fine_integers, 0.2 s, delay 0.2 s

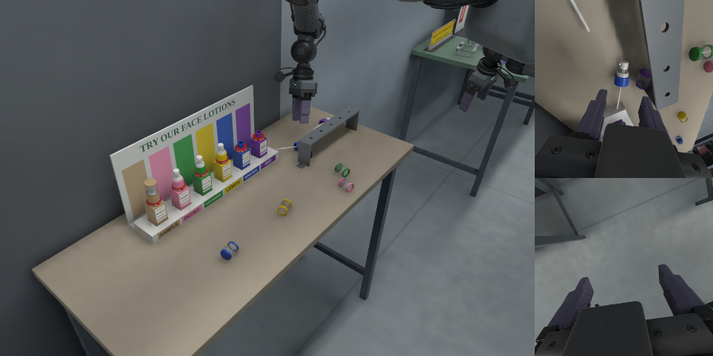R 299 -238 933, 19 -6 -98, 25 -96 11, 94. L 439 346 925, -31 16 -94, -95 2 31, 47. Base. Camera -647 919 1611, 73 -31 -60, -39 -92 0
29946,-23764,93316,30153,4066,2782,9400,43900,34625,92534,20633,-21612,-5096,4668,0,0,0

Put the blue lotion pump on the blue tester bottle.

29929,-23753,93304,30161,4065,2780,9400,43023,35003,88645,20679,-21641,-4950,4668,-8,16,-1
